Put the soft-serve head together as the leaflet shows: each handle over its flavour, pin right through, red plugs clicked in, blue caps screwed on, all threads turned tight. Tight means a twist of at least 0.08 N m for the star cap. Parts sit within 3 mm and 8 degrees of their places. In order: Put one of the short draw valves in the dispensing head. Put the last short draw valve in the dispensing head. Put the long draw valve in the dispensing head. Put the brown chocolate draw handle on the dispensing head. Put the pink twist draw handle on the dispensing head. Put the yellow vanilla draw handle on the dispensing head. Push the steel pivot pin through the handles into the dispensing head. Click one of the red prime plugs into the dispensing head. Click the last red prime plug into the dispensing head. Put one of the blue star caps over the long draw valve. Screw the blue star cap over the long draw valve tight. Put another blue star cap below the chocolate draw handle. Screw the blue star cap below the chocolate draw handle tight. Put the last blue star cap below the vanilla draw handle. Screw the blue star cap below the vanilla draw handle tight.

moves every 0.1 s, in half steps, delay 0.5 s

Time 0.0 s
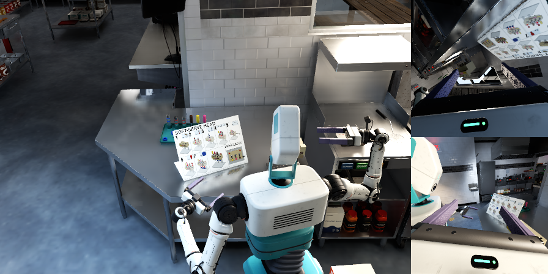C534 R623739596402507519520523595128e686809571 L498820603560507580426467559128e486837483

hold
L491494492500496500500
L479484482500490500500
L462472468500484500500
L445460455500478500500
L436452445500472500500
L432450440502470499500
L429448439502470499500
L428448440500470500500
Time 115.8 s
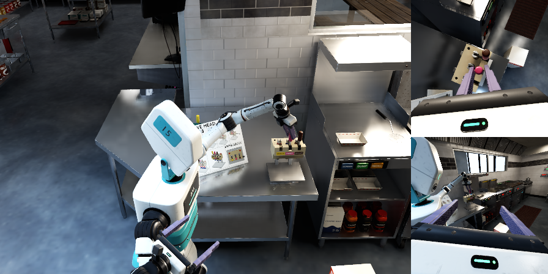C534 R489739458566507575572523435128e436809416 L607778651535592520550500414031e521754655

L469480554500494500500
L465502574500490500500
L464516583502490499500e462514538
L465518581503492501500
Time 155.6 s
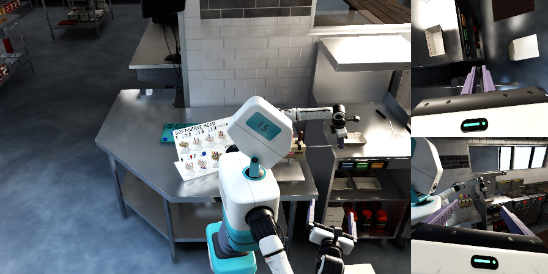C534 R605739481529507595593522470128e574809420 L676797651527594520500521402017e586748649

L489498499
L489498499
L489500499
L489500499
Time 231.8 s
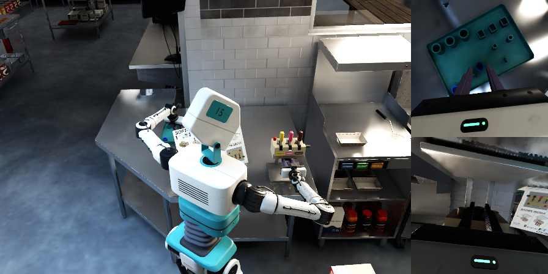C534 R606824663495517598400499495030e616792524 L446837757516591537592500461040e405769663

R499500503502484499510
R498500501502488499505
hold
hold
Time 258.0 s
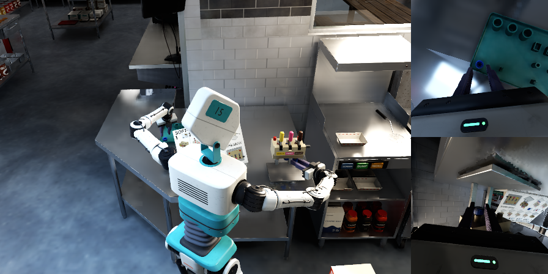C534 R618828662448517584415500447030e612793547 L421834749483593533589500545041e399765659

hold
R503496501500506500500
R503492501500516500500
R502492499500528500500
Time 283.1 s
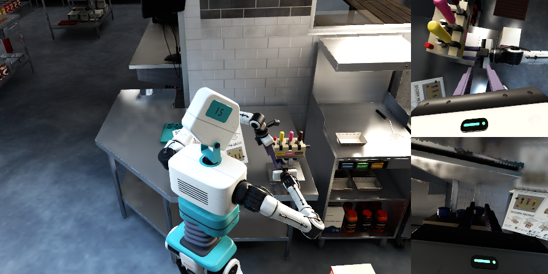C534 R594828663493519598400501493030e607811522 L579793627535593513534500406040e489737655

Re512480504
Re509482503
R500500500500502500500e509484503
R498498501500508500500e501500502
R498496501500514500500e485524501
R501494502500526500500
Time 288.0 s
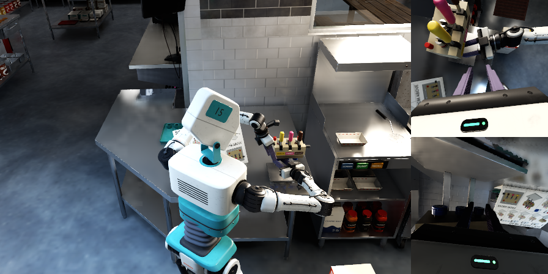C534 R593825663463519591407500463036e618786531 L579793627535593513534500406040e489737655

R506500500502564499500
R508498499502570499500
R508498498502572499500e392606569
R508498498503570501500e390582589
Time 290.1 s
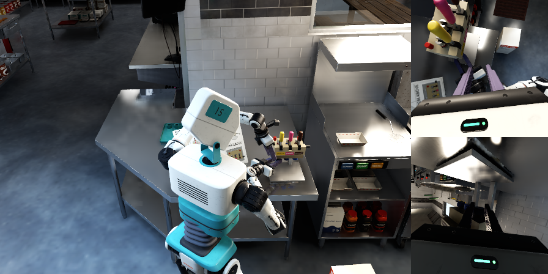C534 R595824662569519570429500570030e574835548 L578793627535593513534500406040e489737655

R494500502500446500500e579410459
R492500502500446500500
R492500502502448499500
R494500502502452499500
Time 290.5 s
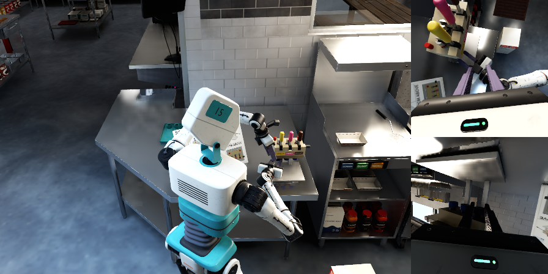C534 R594824663538519591408500539030e591828532 L579793627535593513534500406040e489737655

R496500501500460500500e531410532
R496500501500472500500
R498500501499484498510
R498500501499494498506
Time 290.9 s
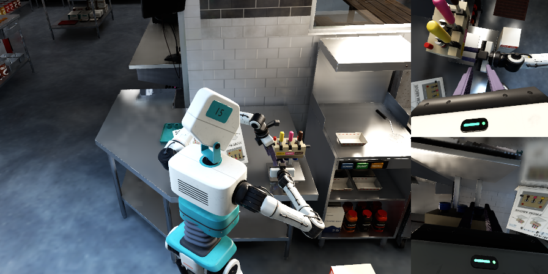C534 R594824663502519598400500502030e610807523 L579793627535593513534500406040e489737655

hold
hold
R498500501500500500500
hold
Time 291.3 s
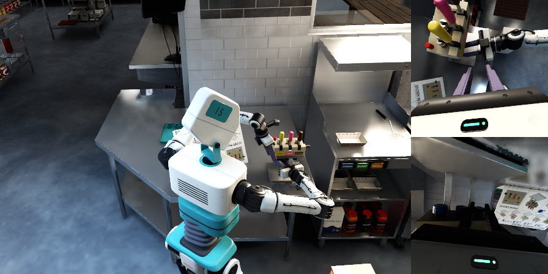C534 R593824662468518593406500467030e617788529 L578793627535593513534500406040e489737655

R503500501500506500500
R503500501500516500500
R503500501500528500500
R501500502500538500500
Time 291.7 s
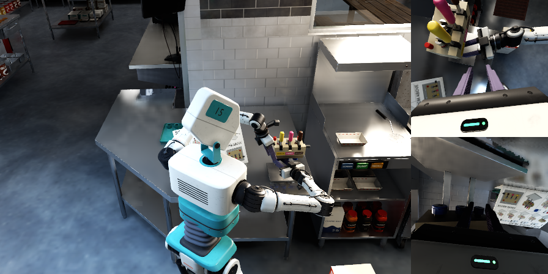C534 R593824662463518591407500463036e618786530 L579793627535593513534500406040e489737655

R502502499500544500500
R504500501499554498500e436624490
R506500500499564498500
R508498499502570499500
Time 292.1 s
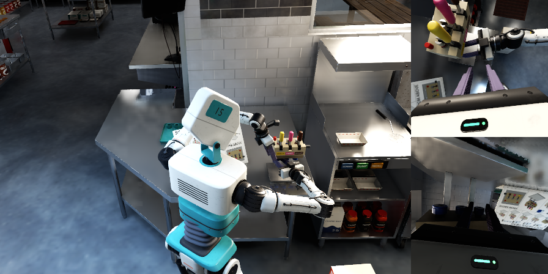C534 R593824663466519592406500466036e617788529 L579793627535593513534500406040e489737655

R510500497503572501500
R508498498503570501500e383580591
R504498499502566499500e391550599
R500496500501552497500
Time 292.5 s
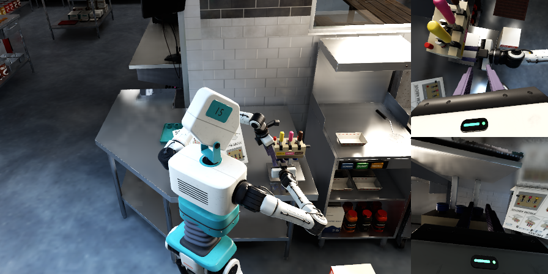C534 R593825663501520598400501501036e608809523 L579793627535593513534500406040e489737655

R497496499500536500489
R498498501500520500500
hold
hold
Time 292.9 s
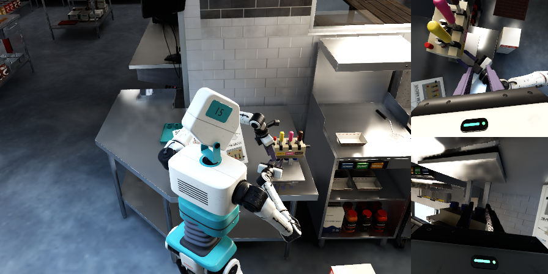C534 R595825662550519584414500551036e584832537 L578793627535593513534500406040e489737655

hold
hold
R500498500500500500493
hold
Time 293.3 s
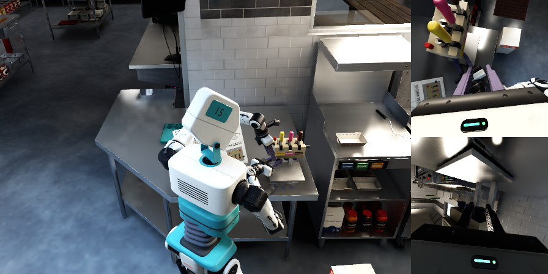C534 R595824662572519566432500574036e570836550 L578793627535593513534500406040e489737655

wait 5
R500496500502490499500
R500496500502480499500
R501498502500468500500
R501498502500460500500
R499498503502458499500e575470433
R499498503502458499500
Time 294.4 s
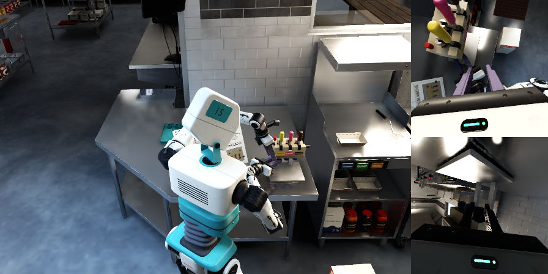C534 R595824662572519566432501574030e570836551 L579793627535593513534500406040e489737655

R499498503502456499500
R497498503502456499500
R496498501500458500500
R494498502500456500500
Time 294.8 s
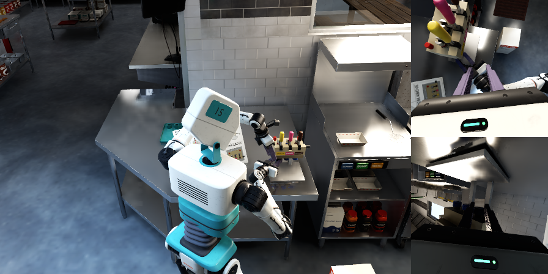C534 R595824662558519579419500559030e581834539 L578793627535593513534500406040e489737655

R494498502502456499500
R492498502502456499500
R494498502500458500500
R496496501500462500500e538402532
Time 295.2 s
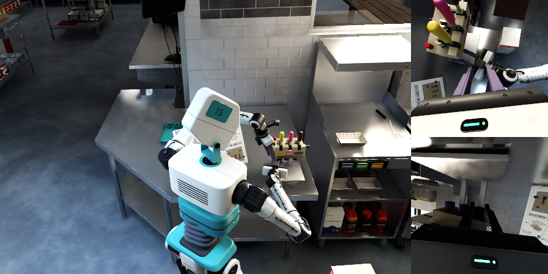C534 R594824663523519596403501523030e598823527 L579793627535593513534500406040e489737655

R496498499500468500500
R497498499500476500500
R499498498500486500500
hold
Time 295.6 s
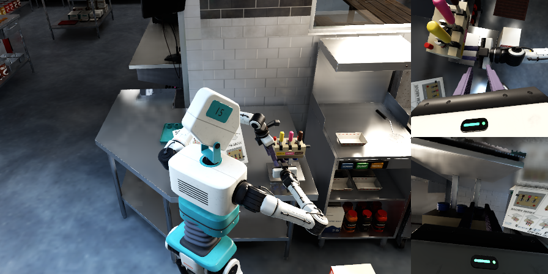C534 R593824663489519598401501488030e612802523 L579793627535593513534500406040e489737655

hold
R500498500502498499510
R500498500502498499505
hold
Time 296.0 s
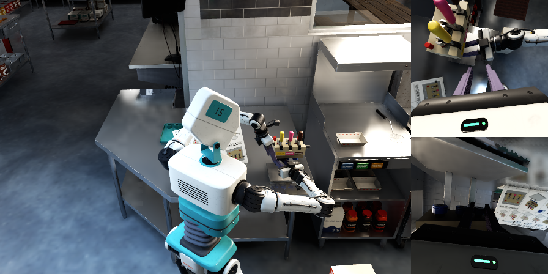C534 R593824663466519592406500465030e618786530 L579793627535593513534500406040e489737655

hold
R499498498
hold
R501502497
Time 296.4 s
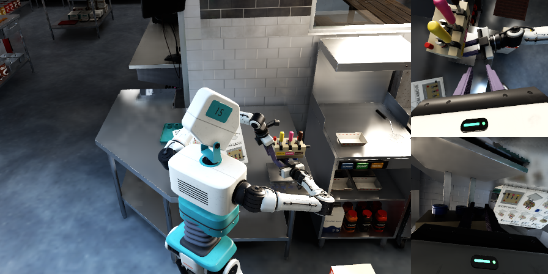C534 R593824663464519591407500463030e618786531 L579793627535593513534500406040e489737655

R507502483
R512502467
R519500449
R524498438
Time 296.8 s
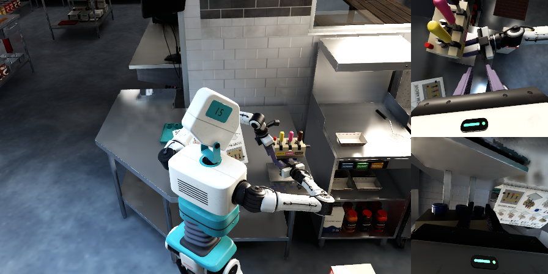C534 R593824663464518591407501463035e618786531 L579793627535593513534500406040e489737655

R524490433
R525482435
R521478449
R513480464
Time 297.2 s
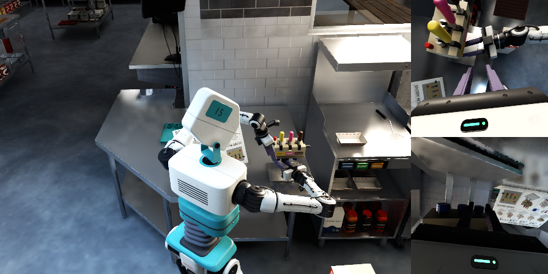C534 R595824657464518591407501463035e618785527 L579793627535593513534500406040e489737655

R506486481
hold
hold
hold
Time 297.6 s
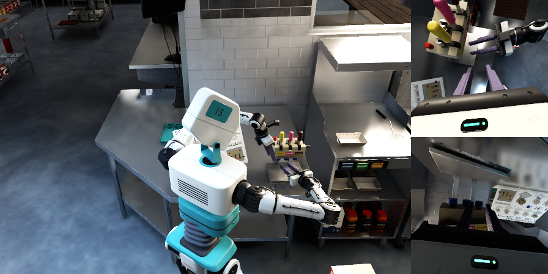C534 R601821643464518591407501463035e618781514 L579793627535593513534500406040e489737655

hold
hold
hold
hold
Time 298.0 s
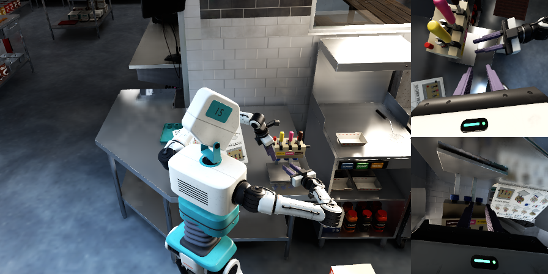C534 R602819640464518591407501463035e618778509 L578793627535593513534500406040e489737655

hold
hold
hold
hold
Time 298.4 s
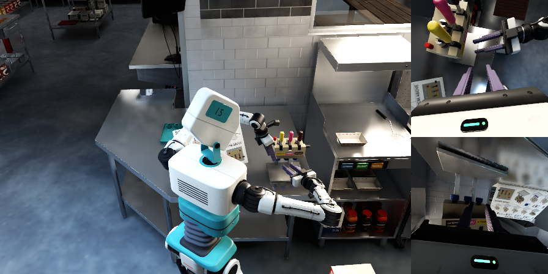C534 R602819640463518591407501463035e618779509 L578793627535593513534500406040e489737655

hold
hold
hold
hold
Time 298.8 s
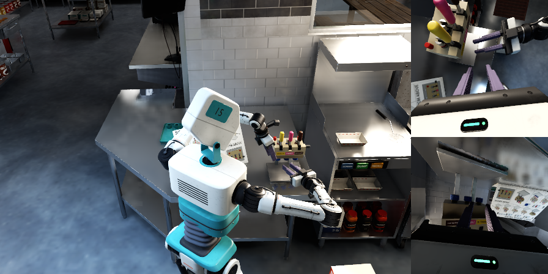C534 R602819640463518591407501463035e618779509 L579793627535593513534500406040e489737655

done
